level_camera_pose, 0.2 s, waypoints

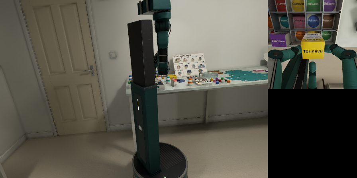R 182 397 1564, -1 100 0, 88 1 -47, 50, tips 0 -34 153, 32 19 153, -25 14 151. Base. Camera 1396, -3 31 95, 100 9 0
R545599641499600500588501453050t500500500i500500500m500500500 B500500500

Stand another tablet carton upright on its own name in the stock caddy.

R547602641500600500588500453035t500506499i491495498m502500500
